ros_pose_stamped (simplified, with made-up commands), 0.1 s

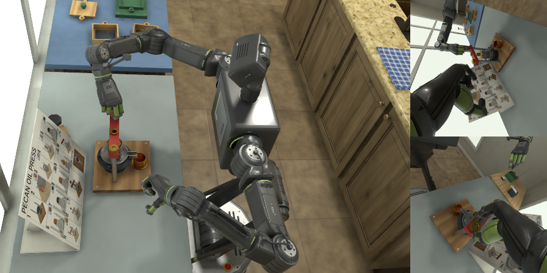R 475 -87 237, 0 -1 -100, -40 92 -1, 22, tips 15 28 124, 24 64 125, 6 64 125, -10 40 64, -21 39 58. L 374 317 291, 63 -1 -78, 0 100 -1, 33, tips 15 -14 109, 16 -81 110, 6 -43 74, -10 -40 66, -21 -39 60. Base. Camera 441 1003 1447, -18 -62 -77, -98 11 15
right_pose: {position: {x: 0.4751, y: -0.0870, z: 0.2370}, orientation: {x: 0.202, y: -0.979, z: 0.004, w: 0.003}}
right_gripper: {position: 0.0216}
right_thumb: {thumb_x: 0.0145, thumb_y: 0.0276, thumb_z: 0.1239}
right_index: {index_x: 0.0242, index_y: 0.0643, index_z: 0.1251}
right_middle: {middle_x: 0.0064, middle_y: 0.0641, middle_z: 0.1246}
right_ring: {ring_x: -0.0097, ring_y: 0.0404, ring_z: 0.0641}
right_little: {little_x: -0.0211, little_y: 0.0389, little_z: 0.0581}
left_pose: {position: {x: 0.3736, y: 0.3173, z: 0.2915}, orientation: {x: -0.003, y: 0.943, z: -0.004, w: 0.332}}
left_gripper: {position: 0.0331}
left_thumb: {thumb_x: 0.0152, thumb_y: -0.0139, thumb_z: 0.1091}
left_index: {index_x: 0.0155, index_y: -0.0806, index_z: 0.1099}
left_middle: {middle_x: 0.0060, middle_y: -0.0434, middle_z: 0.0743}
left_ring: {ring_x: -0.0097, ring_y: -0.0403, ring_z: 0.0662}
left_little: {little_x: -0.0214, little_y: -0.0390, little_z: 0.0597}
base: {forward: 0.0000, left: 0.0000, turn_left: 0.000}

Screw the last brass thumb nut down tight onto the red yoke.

right_pose: {position: {x: 0.4749, y: -0.0867, z: 0.2370}, orientation: {x: 0.081, y: -0.997, z: 0.000, w: 0.002}}
right_gripper: {position: 0.0058}
right_thumb: {thumb_x: 0.0185, thumb_y: 0.0576, thumb_z: 0.1129}
right_index: {index_x: 0.0221, index_y: 0.0498, index_z: 0.1202}
right_middle: {middle_x: 0.0055, middle_y: 0.0505, middle_z: 0.1189}
right_ring: {ring_x: -0.0097, ring_y: 0.0404, ring_z: 0.0611}
right_little: {little_x: -0.0201, little_y: 0.0389, little_z: 0.0551}
left_pose: {position: {x: 0.3731, y: 0.3166, z: 0.2918}, orientation: {x: -0.002, y: 0.943, z: -0.003, w: 0.332}}
left_gripper: {position: 0.0334}
left_thumb: {thumb_x: 0.0151, thumb_y: -0.0137, thumb_z: 0.1092}
left_index: {index_x: 0.0154, index_y: -0.0808, index_z: 0.1104}
left_middle: {middle_x: 0.0060, middle_y: -0.0435, middle_z: 0.0737}
left_ring: {ring_x: -0.0097, ring_y: -0.0404, ring_z: 0.0659}
left_little: {little_x: -0.0208, little_y: -0.0394, little_z: 0.0590}
base: {forward: 0.0000, left: -0.0001, turn_left: 0.000}
